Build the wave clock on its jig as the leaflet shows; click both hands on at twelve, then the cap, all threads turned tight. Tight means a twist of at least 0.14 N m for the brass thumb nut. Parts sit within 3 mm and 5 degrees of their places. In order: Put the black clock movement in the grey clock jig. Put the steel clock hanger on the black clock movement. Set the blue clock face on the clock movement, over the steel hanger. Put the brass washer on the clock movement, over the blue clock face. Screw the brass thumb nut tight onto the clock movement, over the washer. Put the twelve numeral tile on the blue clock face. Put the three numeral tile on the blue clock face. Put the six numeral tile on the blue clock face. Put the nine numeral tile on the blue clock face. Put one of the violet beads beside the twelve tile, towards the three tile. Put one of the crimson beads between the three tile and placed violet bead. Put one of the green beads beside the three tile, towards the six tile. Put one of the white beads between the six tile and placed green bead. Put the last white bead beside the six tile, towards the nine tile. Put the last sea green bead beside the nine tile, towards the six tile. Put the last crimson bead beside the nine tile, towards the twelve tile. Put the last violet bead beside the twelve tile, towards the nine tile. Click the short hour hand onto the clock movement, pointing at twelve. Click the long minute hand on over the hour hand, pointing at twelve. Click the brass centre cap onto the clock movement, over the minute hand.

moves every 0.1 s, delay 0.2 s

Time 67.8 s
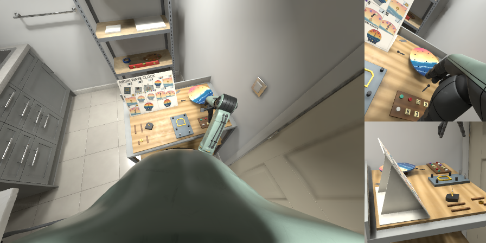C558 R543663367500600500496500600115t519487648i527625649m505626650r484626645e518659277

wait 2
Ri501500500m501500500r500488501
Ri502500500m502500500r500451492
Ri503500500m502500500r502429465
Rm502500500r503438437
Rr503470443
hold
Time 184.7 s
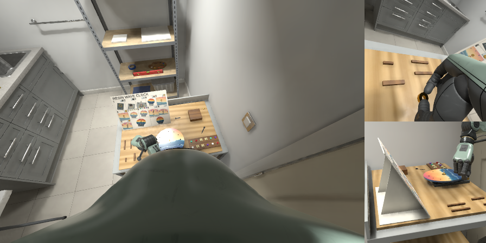C558 R426721327500600500414500551005t522538629i524571631m508554576r486551568e500667244

hold
R500499500500499500500
hold
hold
R509500503500497500500
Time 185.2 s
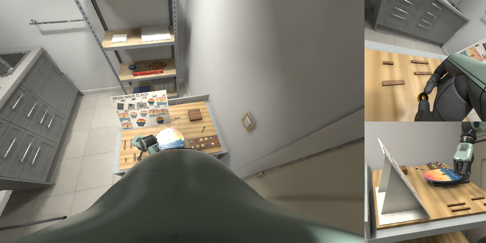C558 R426721327500600500414500551005t522538629i524571631m508554576r486551568e500666244

R518500507500493500500
R527500510500489500500
R533499513500486500500
R537499514500484500500
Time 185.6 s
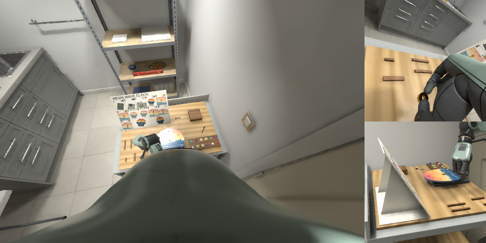C558 R430721329500600500411500546005t522538629i524571631m508554576r486551568e500666244

R538500515500483499500
R539501515499483499500
R539499516499484499500
R539499516500484499500
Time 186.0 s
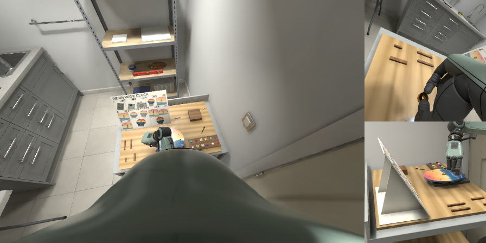C558 R445721335499600501403499523005t522538629i524571631m508554576r486551568e499666249

R539500515500483499500
R537500514499484498500
R533499513499486498500
R526500511499488499500
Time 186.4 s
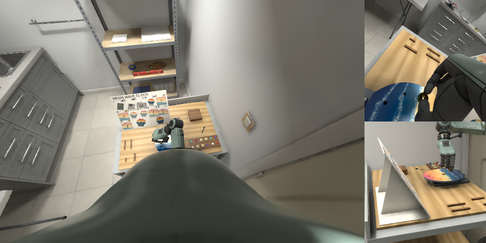C558 R463721341499600501400499498005t522538629i524571631m508554576r486551568e499665261

R519500508500492499500
R510499504500496499500
R503499501
hold
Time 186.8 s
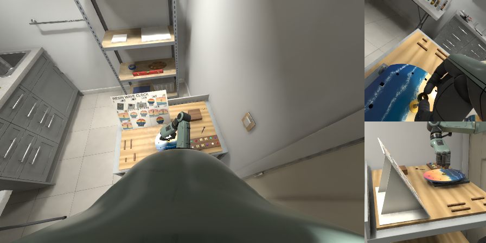C558 R475721346499600500402499480005t522538629i524571631m508554576r486551568e501663271

R500500500500500499500
R500501500
R499505502
R499509503
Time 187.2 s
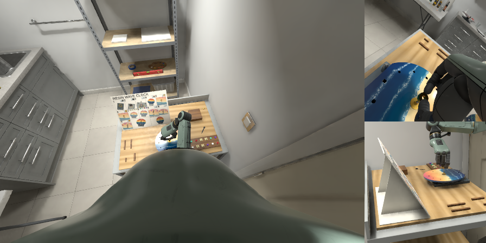C558 R476721346500600500402500479005t522538629i524571631m508554576r486551568e501662272

R499511502
R499511501
R500511500
R500510500
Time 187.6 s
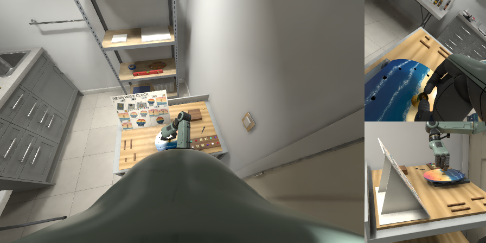C558 R475725347500600500402500479005t522538629i524571631m508554576r486551568e501662273

R500506500
hold
hold
R500502500
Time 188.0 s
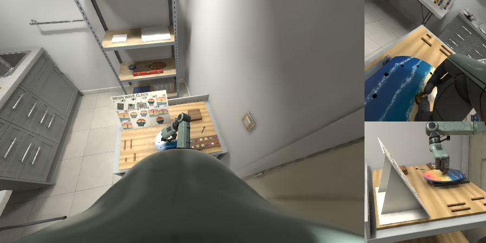C558 R475728348500600500402500479005t522538628i524571630m508554576r486551568e501662274

R500501500
R500501501
R500502502
R499502501
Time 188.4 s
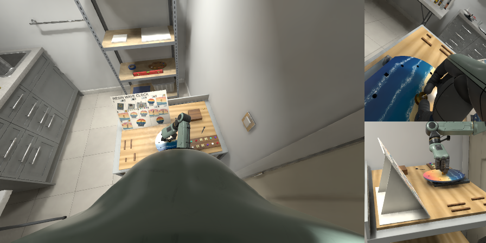C558 R475728347500600500402500479005t522538628i524571631m508554576r486551568e501662273

hold
R498502500
R499502499
hold
R500502498
R501502499
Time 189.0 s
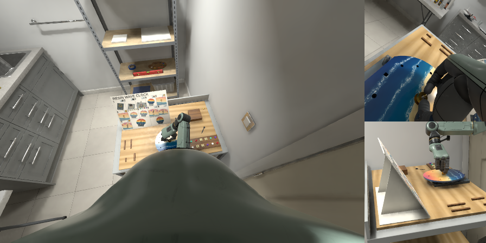C558 R475728347500600500402500479005t522538628i524571631m508554576r486551568e501662273

hold
R501502500
R501502501
R500502502
hold
R499502500
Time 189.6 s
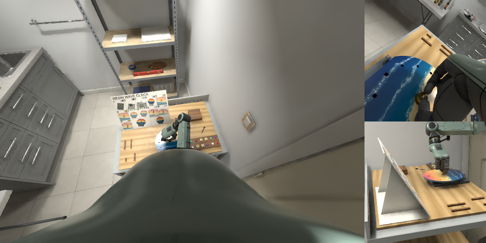C558 R475728348500600500402500479005t522538628i524571631m508554576r486551568e501662274

R499503500
hold
R500503499
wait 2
R500502500
hold
R500501501
R499502502
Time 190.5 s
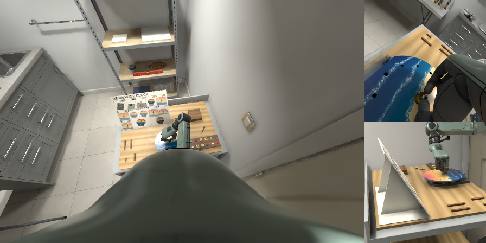C558 R475728348500600500402500479005t522538628i524571630m508554576r486551568e501662274

hold
R498502501
R497502500
hold
R498502499
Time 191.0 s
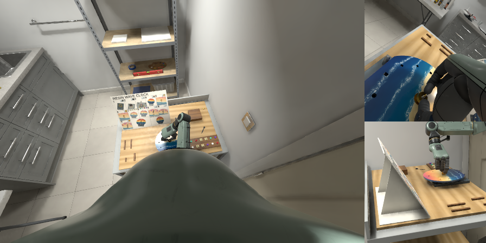C558 R475728348500600500402500479005t523538628i524571630m508554576r486551568e501662274

R498502498
R499502497
R500502497
R501502498
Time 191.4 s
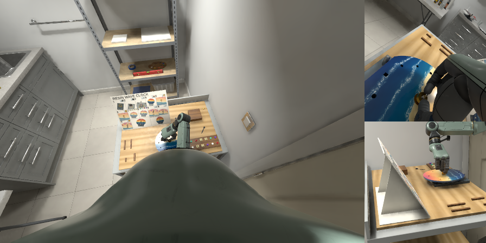C558 R475728347500600500402500479005t522537628i524570630m508554576r486551568e501662273

R501502498
R502502499
R502502500
R502502501
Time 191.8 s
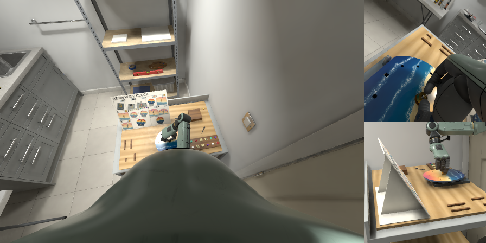C558 R475728347500600500402500479005t522538629i524571630m508554576r486551568e501662273

hold
R501502502
R500502503
R499502503
R499502502
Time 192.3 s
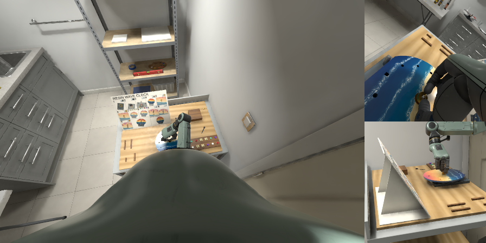C558 R476728348500600500402500479005t522538629i524571630m508554576r486551568e501662274

R499503500
R499503499
hold
hold
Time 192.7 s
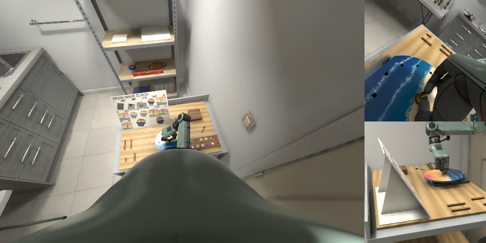C558 R475728348500600500402500479005t523538628i524571630m508554576r486551568e501662274

hold
R499501500
hold
R499502501
hold
R498502500
R498502499
hold
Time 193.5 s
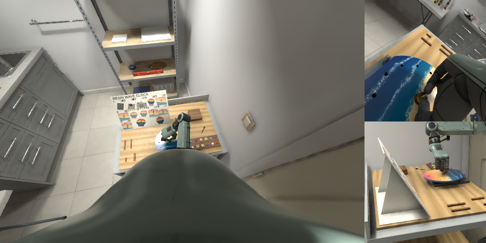C558 R475728348500600500402500479005t523538629i524571630m508554576r486551568e501662274

R499502498
R500502498
R501502499
hold
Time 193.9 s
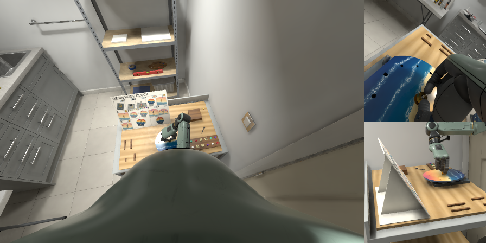C558 R475728347500600500402500479005t522538629i524571630m508554576r486551568e501662273

R501502500
R501502501
R500502501
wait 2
R499503500
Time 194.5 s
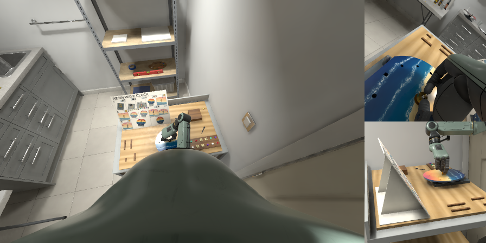C558 R475728348500600500402500479005t522538628i524571630m508554576r486551568e501662274

hold
R500503500
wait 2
R500502500
R500501500
R500501502
R499502503
R498502503
R497502502t501508497i501494498m500500499r500501499
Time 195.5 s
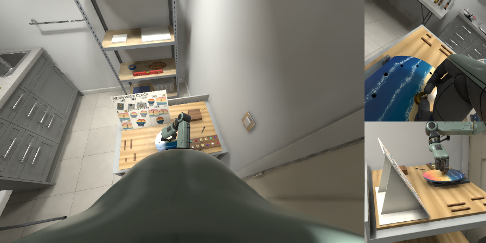C558 R475728348500600500402500479005t523538629i524571630m508554576r486551568e501662274

R497502500
R497502499
R497502498
R498502497
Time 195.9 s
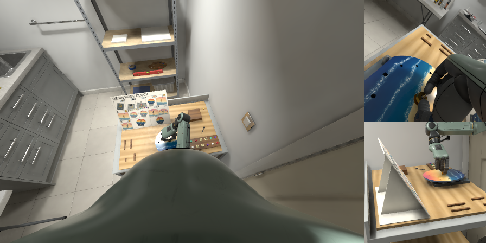C558 R475728348500600500402500479005t523537629i524570630m508554576r486552567e501662274

R499502496
R500502496
R501502497
R502502497
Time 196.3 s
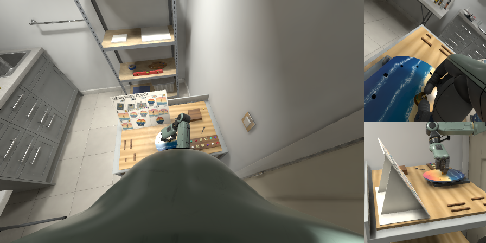C558 R475728347500600500402500479005t523537629i524570631m508554576r486552567e501662273

R503502498
R503502499
R503502500
R502502502
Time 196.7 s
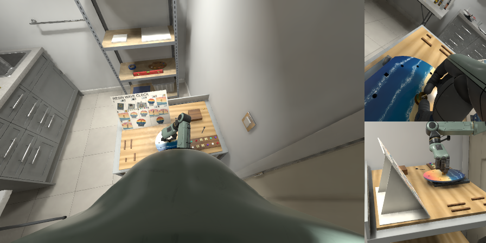C558 R476728347500600500402500479005t522538629i524571631m508554576r486552567e501662273

R501502503
R500502503
R499502503
R498502503
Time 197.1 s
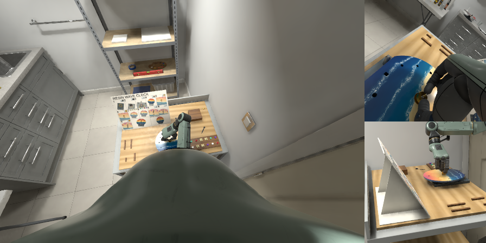C558 R476728348500600500402500479005t523538629i524571631m508554576r486552567e501662274

R499503501
R499504499
R499504498
hold
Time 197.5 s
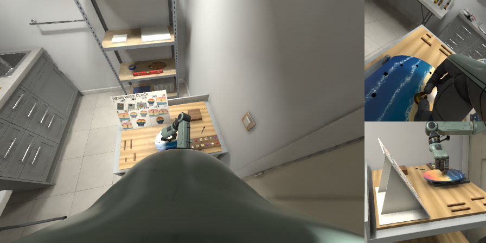C558 R475728348500600500402500479005t523538629i524571630m508554576r486552567e501662274

hold
R499502499t500504498i500497499
R500501499t501500500i500499500
R501502498t500499500i500501500
R502502496500497500500t500499500
R502502496500483500500t500498500i500502500
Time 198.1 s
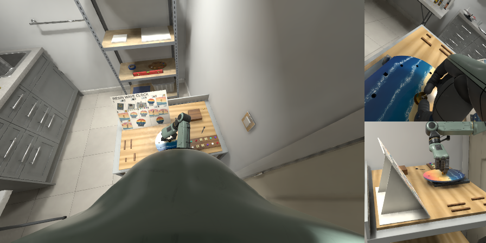C558 R475728347500600500402500479005t523537628i524571630m508554576r486552567e501662273

R500502498500468500500t500498500i500502500
R499501500499462499500t500494500i499506500m500500501r500500501
R499500500499463499500t500494502i499510500m500499506r500498505
R499499499499477500500t500496501i499509500m500498509r500499506
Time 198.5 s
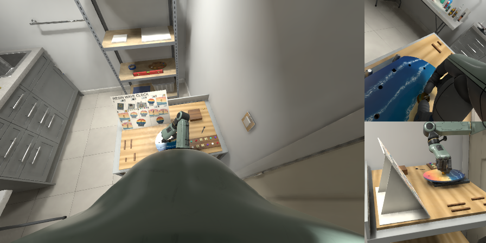C558 R476728346500600501411500455008t523535628i524573630m508554576r486552567e500660280

Rt499500500i499504500m500499510r500499506
R501499499500499500500i500499500m500500507r500499506
Ri500498500m500501505r500498505
Rt500501500r500498505
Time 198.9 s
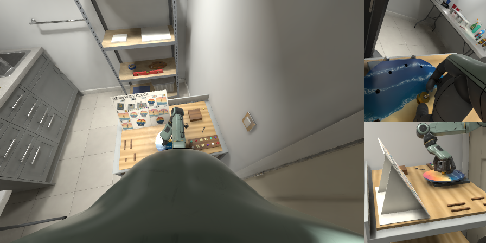C558 R476728345500600500432500427018t523530629i523582630m508552584r486551573e498656287

hold
Rm500500501
Rt500503500i500497500
Rt500504500i501495500
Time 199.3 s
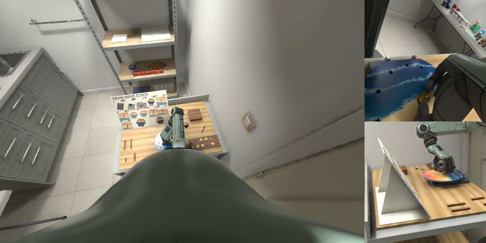C558 R476728346500600500432500426016t522532629i523581630m508553589r487549579e498656287

R500500501t500504500
Rt500503500i501495500
Rt500502500i500495500
Rt500502499i500495500
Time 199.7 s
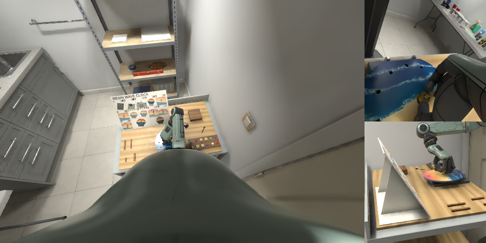C558 R476728346500600500432500427010t522535629i524577630m508552589r487548580e497656288

R501500500500508500500t500502500i499500500
R501500501500521500500t500500499i500498499r500500499
R501500500500530500500t501503498i501496497m500500497r500500497
R501500500500533500500t501505497i501493496m500499496r500500496
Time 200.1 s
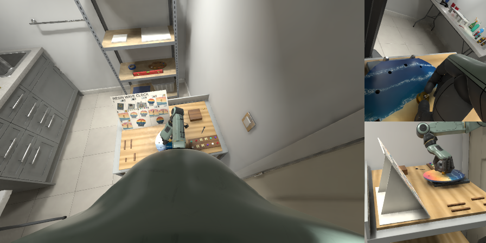C558 R476728346500600500429500430007t522537629i524573631m508552589r487549580e498657287

R501500500501533500500t501504498i501495498
R501501500501533500500t501502500i501497500m500500496r500500497
R501501500500533500500m500500496r500500497
R501501500500533501500t501503499i500496499m500500496r500500497
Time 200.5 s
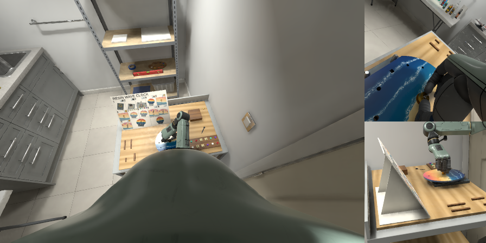C558 R476728347501600500404501471005t522538628i524572629m508552586r487549576e501661275

R501502500501533501500t501504499i500496499m500500497r500501497
R501502500501533500500
R501501499501533499500t501505498i501495498m500501498r500501498
R501502499501533500500
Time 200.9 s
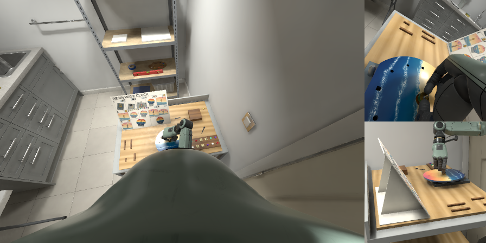C558 R476728347500600499402500521005t522537628i524571630m508552581r487549573e501665260

R501502499501532500500t501507498i501493498m500501498r500501498
R501501499501531500500
R501501499500529500500t502508497i501493497m500501497r500501498
R501502499500527500500
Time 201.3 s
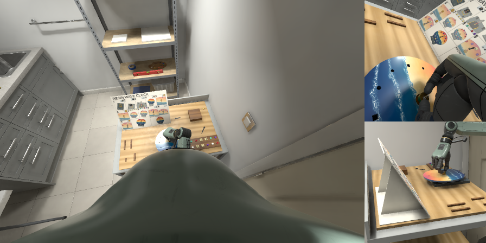C558 R477728347500600500425500566005t522537628i524571630m508553579r487550570e500666245

R501502499501525500500
R500502499501524499500m500500499r500501499
R500502499500523499500
R500502499500523500500
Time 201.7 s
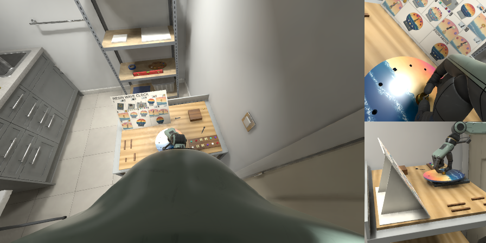C558 R477728347500600500459500591006t522537629i524571631m508554577r486551569e501666236

R500502499500523500500
R500502499500522499500
R500502499500522499500
R500502499500524500500
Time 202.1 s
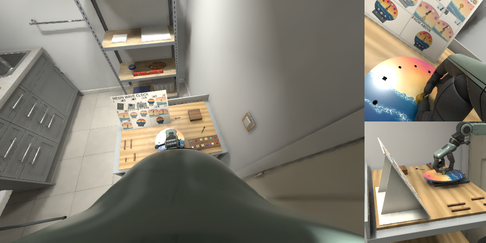C558 R477728346500600500493500600006t522537629i524571631m508554576r486552568e502666233

R500502499500525500500
R499502499500526499500
R499502499500528499500
R499502500500531500500
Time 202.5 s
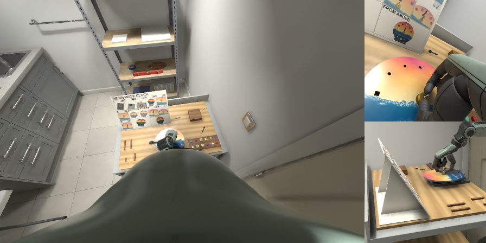C558 R478728346499600500529500596006t522537629i524571631m508554576r486552568e503666235

R499502500499532500500
R499502500499532499500
R499502500499533499500
R499502500499530499500
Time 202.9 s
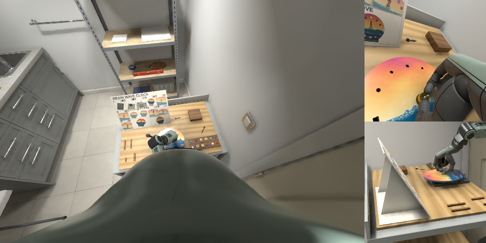C558 R478728346499600501569500573006t522537629i524571630m508554576r486552568e500666244

R499502500499518499500
hold
hold
Rt502505498i501495498
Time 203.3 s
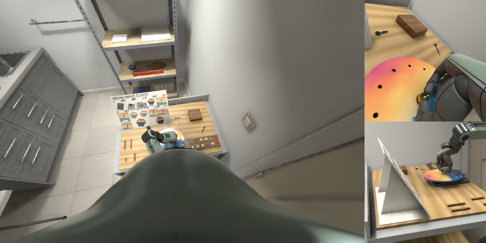C558 R478728345500600501592499540006t521537628i524571630m508554576r486552568e494666254

Rt500502499i500498499
Rt500499500i500501500
hold
Rt500498500i500501500
R500501500t500498500i500502500
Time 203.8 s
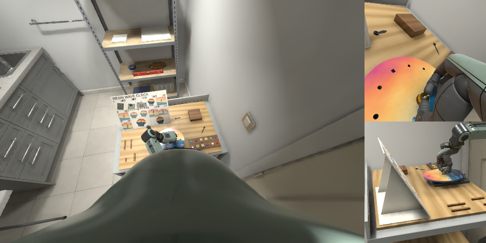C558 R477728345500600500592499539006t521537628i524571630m508554576r486552568e494666255

Rt500496501i499504500
Rt501494500i499509500m500499504r500498504
Rt501497500i499507500m500498508r500497507
Rm500498509r500497508
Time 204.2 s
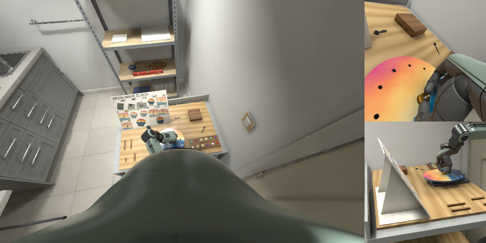C558 R477728345501600500592499539010t521534628i524574630m508554576r486552568e494666255

Rt500501500m500500507r500499507
Rm500501506r500500505
R500500500500496500500r500500503
R500500501500481500500
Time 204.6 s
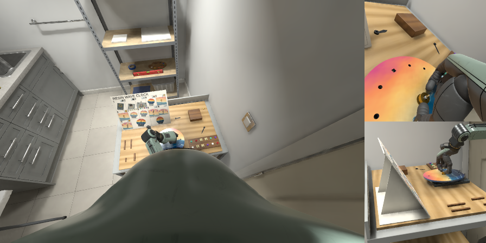C558 R477728345501600500592499539015t522531628i523581630m508552585r487548576e494666255

R501500501500466501500r500500501
R501499500500462501500
R501499500501464500500
R500500501501467500500
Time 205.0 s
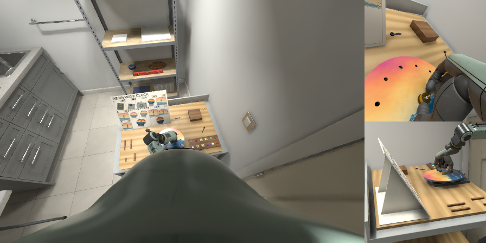C558 R478729345500600499578500563016t522532628i523581630m508553589r487549579e498666248

R500500502501470500500
R500499502501472501500
R500499501501474501500
R500500500501477500500
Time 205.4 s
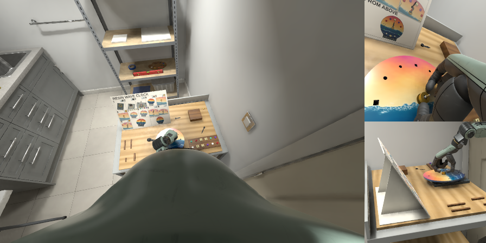C558 R477729346501600499537500593016t522532628i523581630m508553589r487549580e503666237

R500501500500478500500
R500500501500478501500
R500499502500477501500
R500500501500477500500
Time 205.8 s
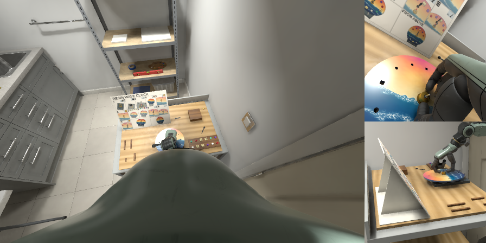C558 R477729346501600499500501600016t522532628i523581630m508553589r487549580e503666233

R500499501501478500500
R500500500500477500500
R499501500500476500500
R499500501500475500500
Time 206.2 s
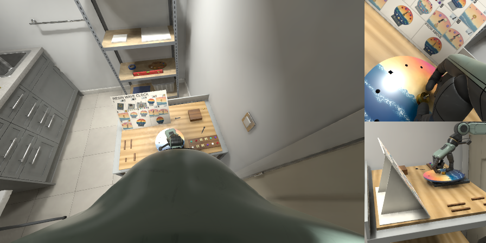C558 R477728347500600500465500594016t522532628i523581630m508553589r487549580e501666234

R500500500499473500500
R500500500499470500500
R499501500499467500500
R499501501499464500500
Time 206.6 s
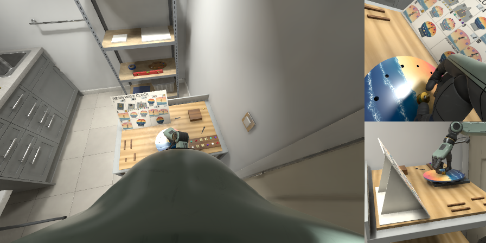C558 R477728347500600500432500573016t522532628i523581630m508553589r487549580e500666242

R499500501499460500500
R499500500499458499500
R499500499499458499500
R499500499499458500500
